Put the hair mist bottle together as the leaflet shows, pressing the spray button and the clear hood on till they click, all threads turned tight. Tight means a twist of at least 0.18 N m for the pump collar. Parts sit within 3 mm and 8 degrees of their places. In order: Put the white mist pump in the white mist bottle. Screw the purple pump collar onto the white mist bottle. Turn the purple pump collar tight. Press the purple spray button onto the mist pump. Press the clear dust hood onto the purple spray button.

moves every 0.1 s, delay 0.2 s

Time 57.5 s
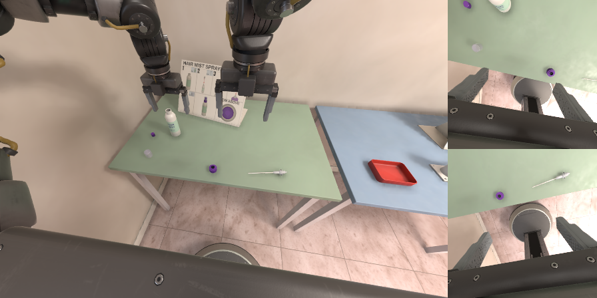C550 R513563332500600500599500486110e554472280 L453582365500600500599500486110e410499321

hold
B505500504
B517500513
B533501526
R499502505 L499503504 B546502537
B556502543
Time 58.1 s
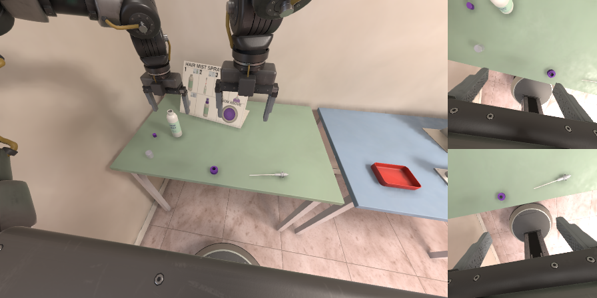C550 R513562333500600501599500486110e554472279 L453581366500600501599500486110e410499322

B558502543
L499500500 B555502542
B546502537
B532501525
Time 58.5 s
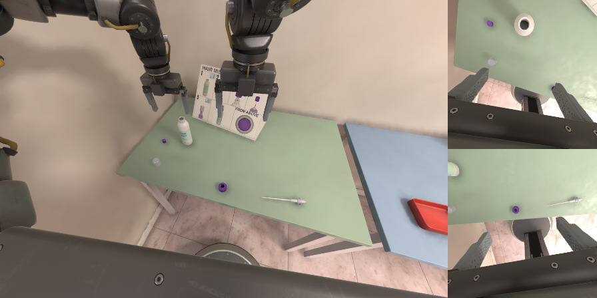C550 R513563332500600500599500486110e555471275 L452582365500600500599500486110e411499319

B515500511
L502498497
hold
R502498496
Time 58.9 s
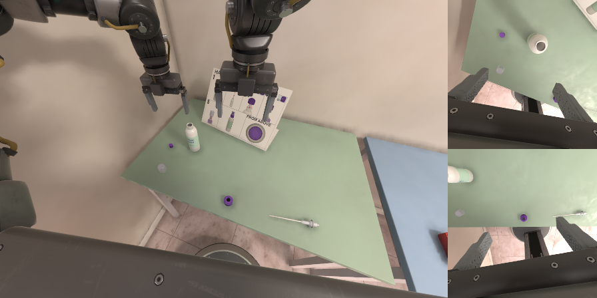C550 R513563332500600499599500486110e554471278 L452583365500600499599500486110e410499319

hold
hold
hold
hold
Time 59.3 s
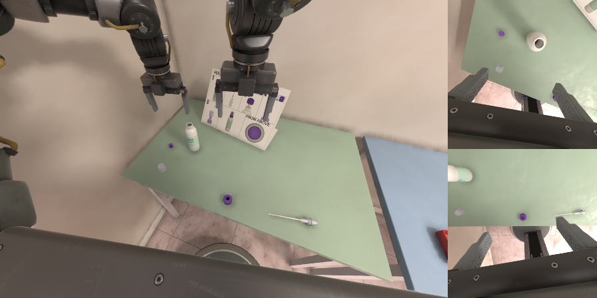C550 R513563332500600500599500486110e554471280 L453582365500600500599500486110e410499321

L501498498
hold
hold
R510508500500505502496 L488500493
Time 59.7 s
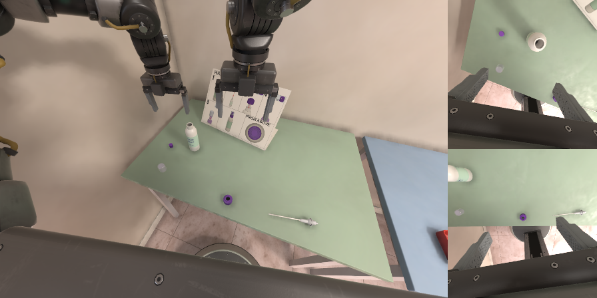C550 R513563332500600500599500486110e554472280 L453582365500600500599500486110e410499321

R522516498501510504490 L478498485
R535525496501516507500e551507513 L472497480
R541530494501519509488e564514517 L475497482
R545533494500521510500e574523520 L484499489
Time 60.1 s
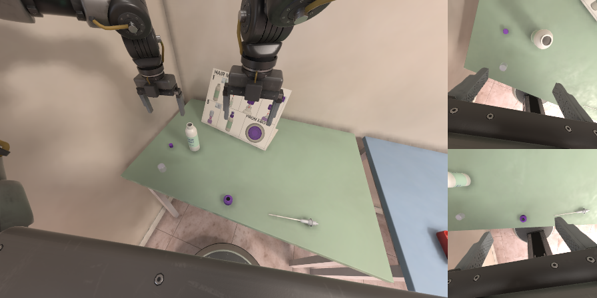C550 R518567332497600501598503478100e559472281 L447582362500600500599500486110e406499319

R547534494499522510494e578531518
R546534493498522510500e578538514
R545534490498522510494e576543507 L500500500
R543534487497522510500e574547501
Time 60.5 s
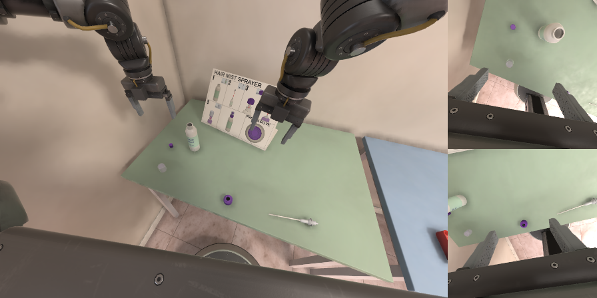C550 R535580330484599503586515452088e586480287 L442581358500600500599500486110e398499315

R542534485497522510493e570549493
R541535482496522510500e568552486
R540535480495521510494e564553479
R538535477494521511500e561556472
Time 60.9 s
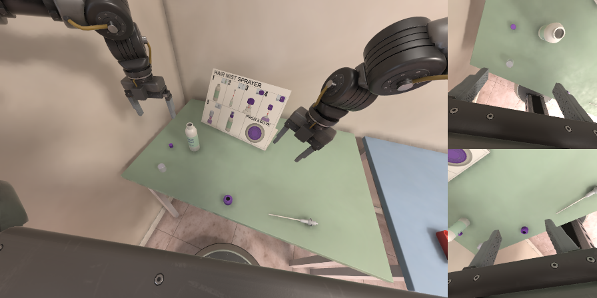C550 R551593325472596506566524428075e615497288 L442581358500600500599500486110e398499316

R536535475494521511494e557557464
R534535471493521511500e550553457
R532534469493521511493e543550451
R531534467492520512500e539551444
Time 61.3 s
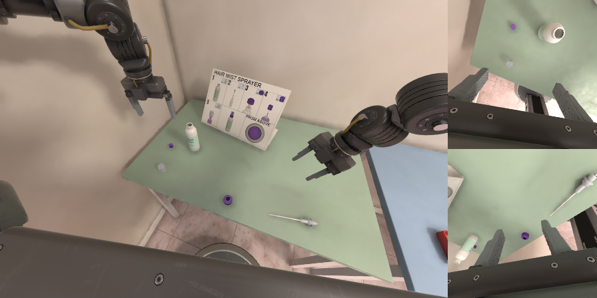C550 R566606316460591509539525412063e639518278 L442581358500600500599500486110e398499316

R530534465491520512494e535551438
R529533463491519511500
R527533462490518511494
R525533461490517511500
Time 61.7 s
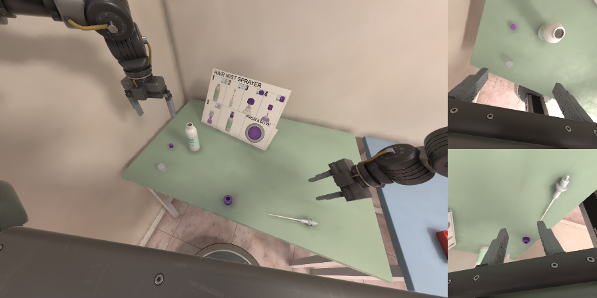C550 R578620303449585511510519402050e654538257 L442581358500600500599500486110e398499316

R524531462490517511497
R520526467491514509500
R515519476493510507500
R508511487496506504500
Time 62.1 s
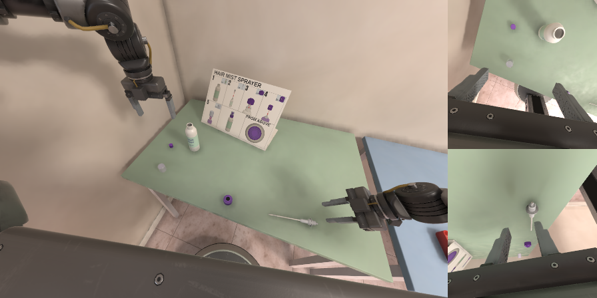C550 R587632288440579514485506401041e659550233 L442582358500600500599500486110e398499316

R503504495
hold
R500500500 L500500500
hold
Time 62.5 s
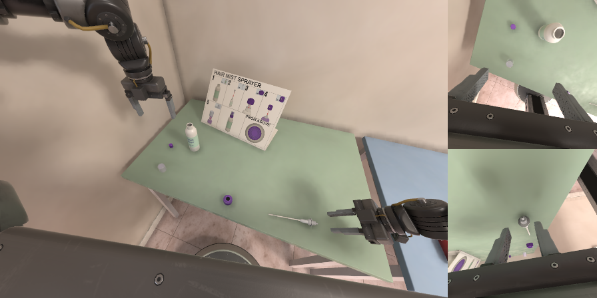C550 R590636283437576514478500402041e660553224 L442582358500600500599500486110e398499316

R496506501500500500494
R487516503e499504518
R481522504500499500488e499508526
R481522504
R486516503
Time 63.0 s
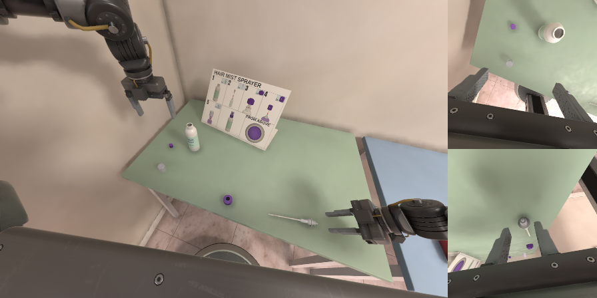C550 R588638284437576514478500402035e660553227 L442581358500600500599500486110e398499316

R491511501
R494507501
hold
R498502501
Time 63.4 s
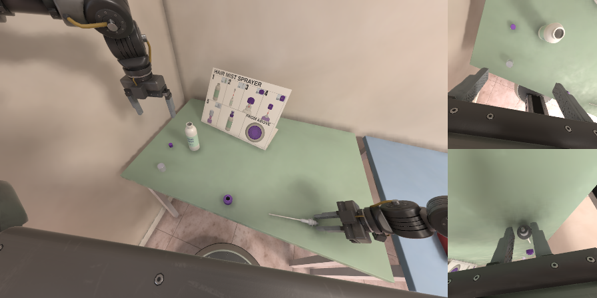C550 R583645285437576513479500402029e659555235 L442580358500600500599500486110e398498315

hold
hold
hold
R500499500500500500471
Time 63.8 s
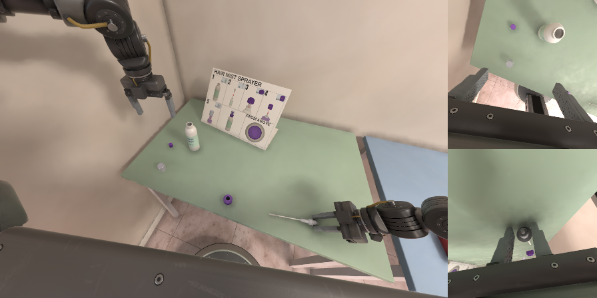C550 R582646285437576514479500402029e659556237 L442580358500600500599500486110e398498315

hold
R500500500
hold
hold
hold
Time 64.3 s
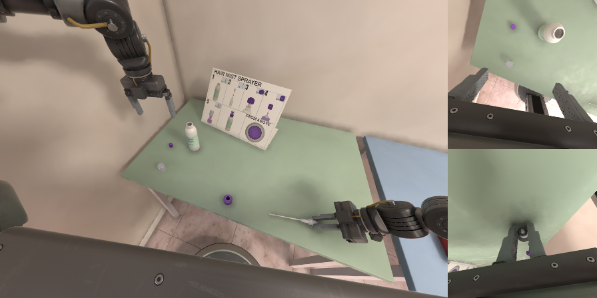C550 R582645285437576514479500402014e659556237 L442580358500600500599500486110e398499315

R500498500
R500487500500501500500
R498473502499502501500
R490460507494506502500
R480454514489512503500
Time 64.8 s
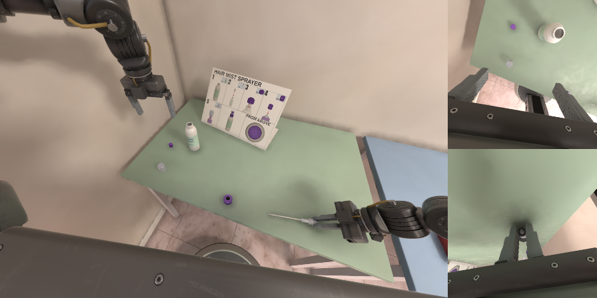C550 R582644285437576514478500402013e659555236 L442581358500600500599500486110e398499315

R471455521484518504500
R466458526481522505500
R464460528480523505500
R463461528479524505500
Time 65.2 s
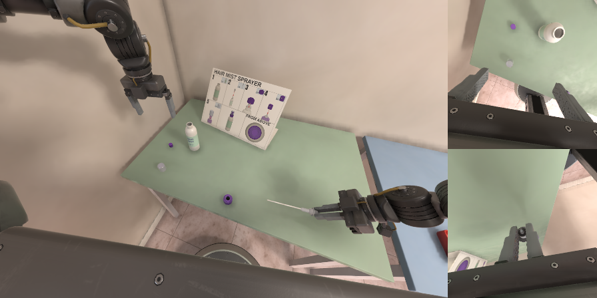C550 R576628290436576514465487407013e659552238 L442580358500600500599500486110e398499316

R463462528479524506500
R463461528479525506500
R464461528479524506500
R463461528479524505500
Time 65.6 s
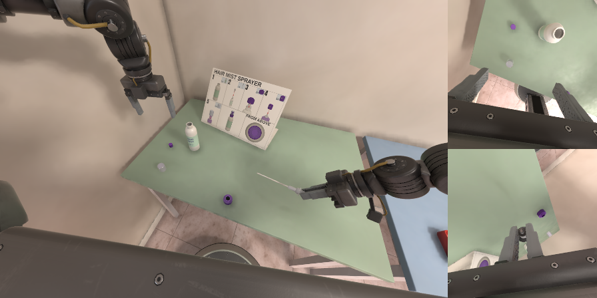C550 R562613301435575513441461429013e655545256 L442580358500600500599500486110e398498315

R463461527479524505500e474470542
R463461528479524505500e474468538
R463461528479524505500e472469535
R463462528478524505500e469472533
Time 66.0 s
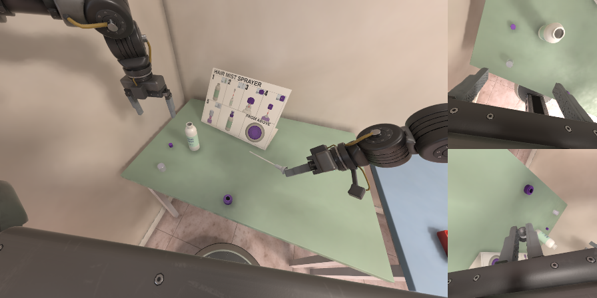C550 R548598311435574513427442464013e647535272 L442581358500600500599500486110e398499315

R463461528478524505500e468473530
R463462528479524506500e468474526
R461467529479524505500e466479527
R459471531479524505500e462483529
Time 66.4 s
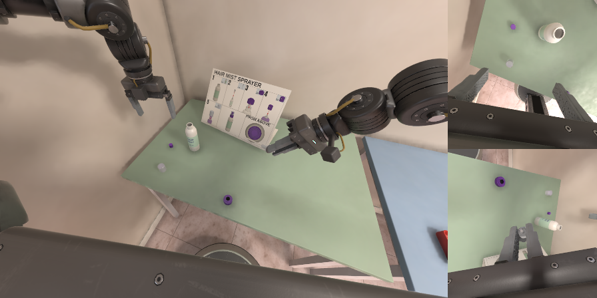C550 R533584322434574512426433507013e635524285 L442581358500600500599500486110e398499316

R457477533479523505500e460488530
R455481535479522505500e457491530
R454488535480522505500e454496530
R453492536481521505500
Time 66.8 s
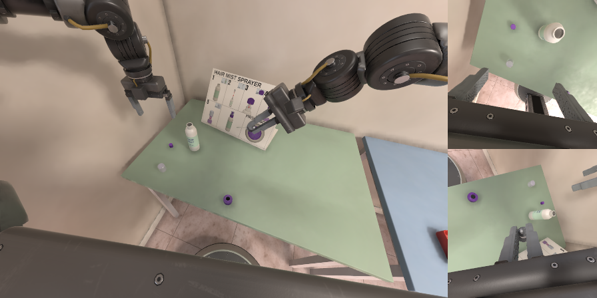C550 R518572334433573513439436547013e621517296 L442581358500600500599500486110e398499316

R453495536482521504500
R452495537481520504500
R453496536481520504500
R452496536481521504500
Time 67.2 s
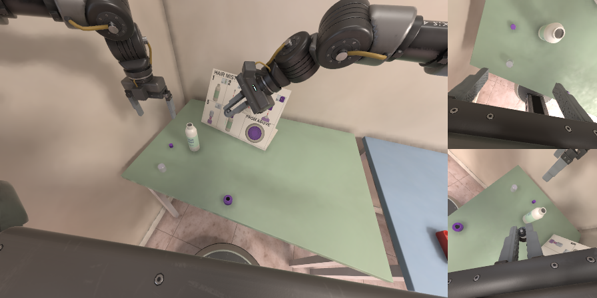C550 R500569348432572512460449576013e603517308 L442581358500600500599500486110e398499316

R453496536482521504500
R453495537482520504500
R454496536482520504500
R455496535482520504500
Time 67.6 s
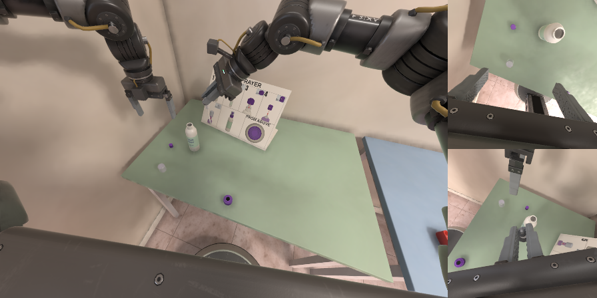C550 R482567362431572512485470594013e581519316 L442581358500600500599500486110e398499316

R461497530485517503500
R470497524488513503500
R484498514
R495499506498503501500
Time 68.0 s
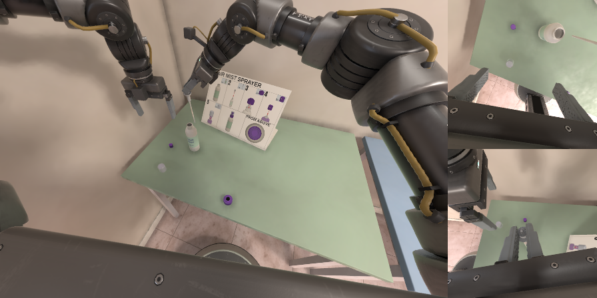C550 R465566375431571511510494599013e555522317 L442582358500600500599500486110e398499316

R502500501500501500500
R502500500
hold
R499503499
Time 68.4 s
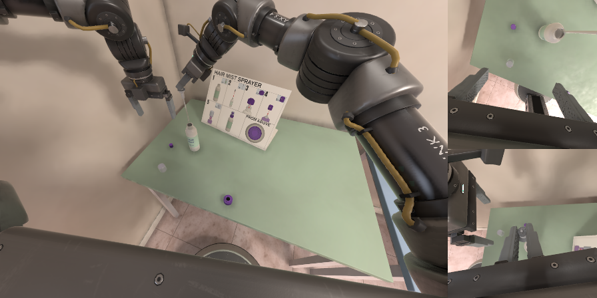C550 R461565378430571512517500599013e546523316 L442581358500600500599500486110e398499316

R501508499500500502500
R502517499
R503526500500500502500
R501536499
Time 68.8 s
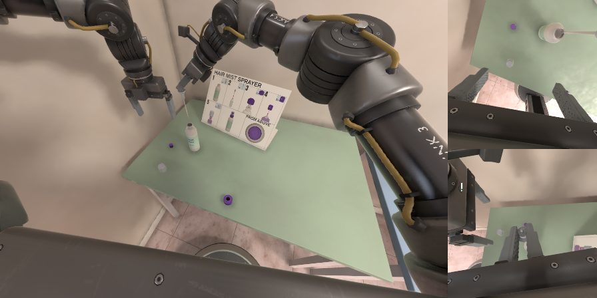C550 R461567378430571512517500599013e547524317 L442581358500600500599500486110e398499316

R500544499e510526507
R500547500e508527506
R500545500
R500537499
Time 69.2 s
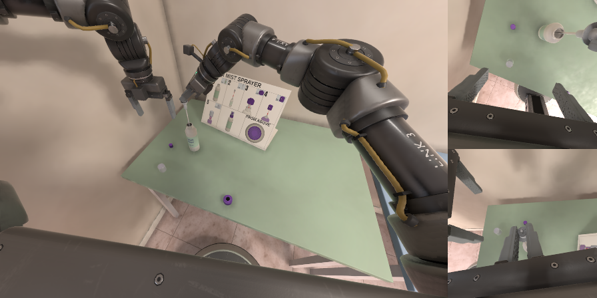C550 R461579378429569512517500599013e551532320 L442581358500600500599500486110e398499316

R500526500
R501516500
R500507500
hold
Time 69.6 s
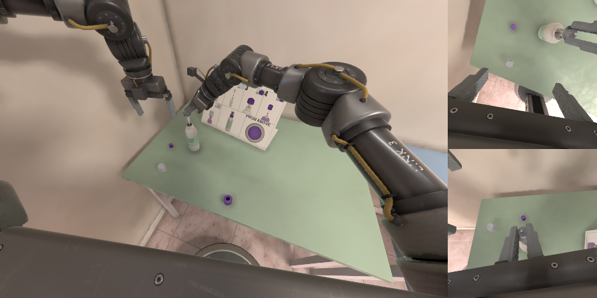C550 R461594378429569512517500599013e553541321 L442581358500600500599500486110e398499315

hold
hold
R500508499
R500515499
R500519499
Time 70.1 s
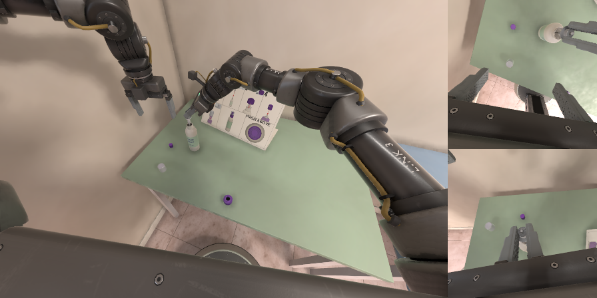C550 R461596378429569512517500599013e553542321 L442581358500600500599500486110e398499316

R500515500
R500513500
R500510500
R500509500
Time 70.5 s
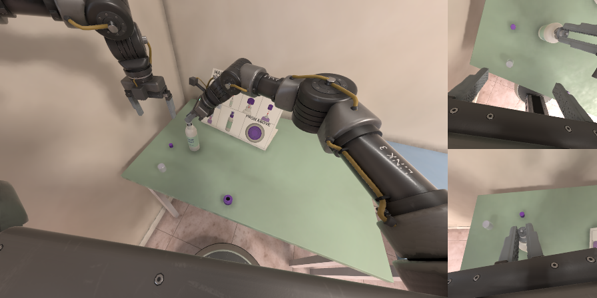C550 R461602378429569512517500599013e553546321 L442581358500600500599500486110e398499315

R500509499
hold
hold
hold
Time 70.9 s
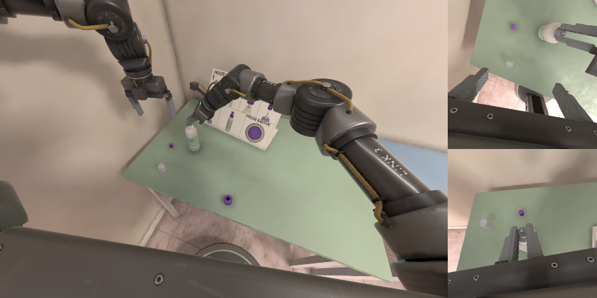C550 R461605378429569512517500599013e552549321 L442581358500600500599500486110e398499316

R500501500500500499516
R500500500
R500500500500500500500
hold
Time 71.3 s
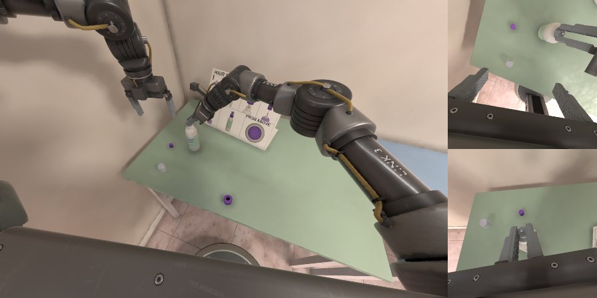C550 R461606378429569512517500599016e552549322 L442581358500600500599500486110e398499316

hold
hold
hold
hold
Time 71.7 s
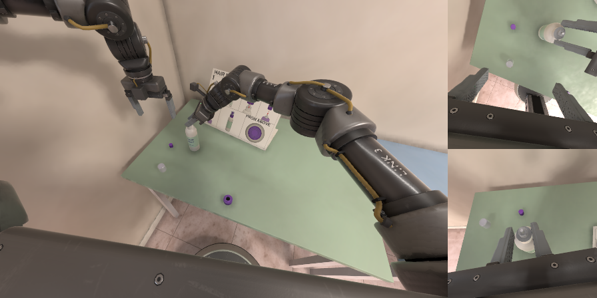C550 R461606378429569512517500599029e552549321 L442581358500600500599500486110e398499316

hold
R509489498 L509508492500505500496
R520480497500499502540 L519517484500511500490
R533483497501497511540 L531526475500517500500
R539499497502495521540e569533499 L538530471500521500495e516508513
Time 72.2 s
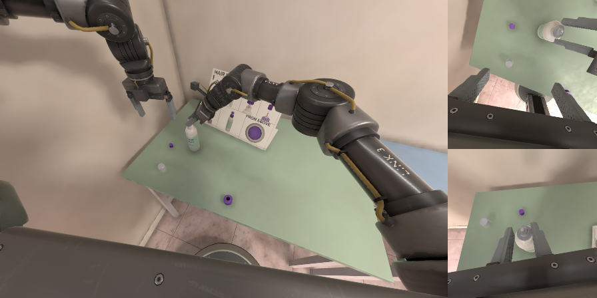C550 R463603377429569512517500599029e554548321 L444583356500600500598500483100e398499316

R536523498503494525540e561554494 L541534469500523500500e522509516
R527539499503495522540 L541535468500523500494e527510518
R516544499502496516538 L539535467500523500500e531513520
R509535499501498511500 L537535467499523499494e535515519
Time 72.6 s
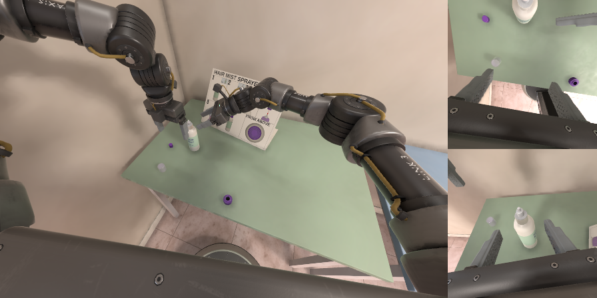C550 R475605376414550509511500599079e575557321 L457595345499600500590501456089e403502321

R504520499 L538535467499523499500
R503508499500500503500 L540534468500523499494
L542534467500523500500
L540534468500522500494
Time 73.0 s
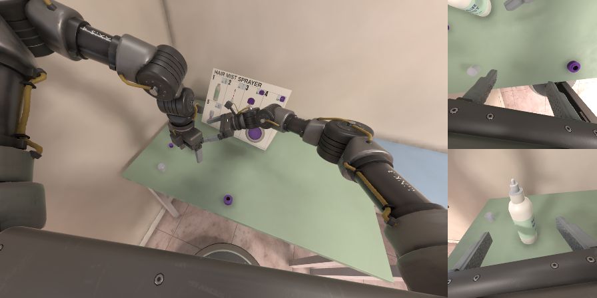C550 R479617376408538507508500600110e580573318 L472608333500600500573500431077e417508328

L540535467500523500500
L540535468500523499494e556525508
R500500500 L540535468500523499500
L538533469500522500497
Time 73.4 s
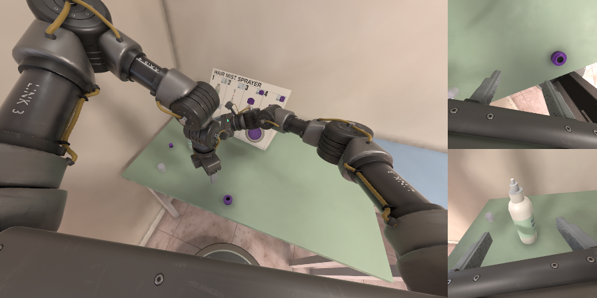C550 R479617376408537507508500600110e580573318 L488622320499600500548500412065e437517334

L533528472500519500500
L525521479500514500500
L514512488500508499500
hold
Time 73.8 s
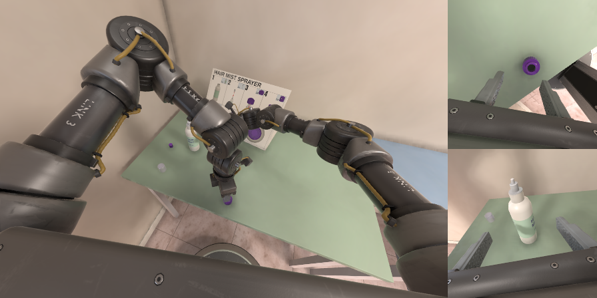C550 R479617376407537507508500600110e580573318 L501634309499600500523500403062e458527335

hold
hold
hold
R491509500500500500494 L501510500500500500494
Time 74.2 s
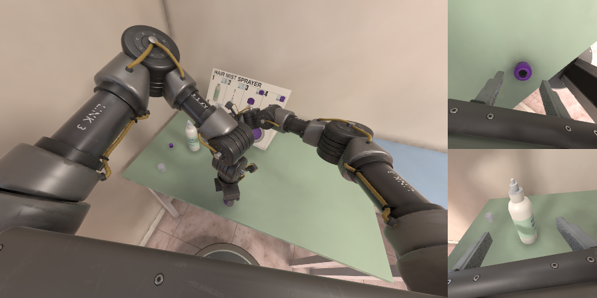C550 R480617376408537507508500600110e580573318 L504636307500600500518500402062e463530334

R483519501500500500486 L501520500500500500488
R476527501 L500526500
R476525502500500500475 L499523500e504518502
R472521502 L500517500e505513500
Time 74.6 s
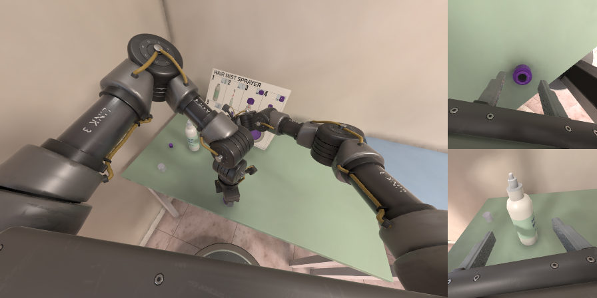C550 R475621376407537507508500600096e576575318 L504641307500600500518500402051e463533335

R470516502 L500512500
R472511501 L500507500
R478509501 L500504500
R486506502 L500501500
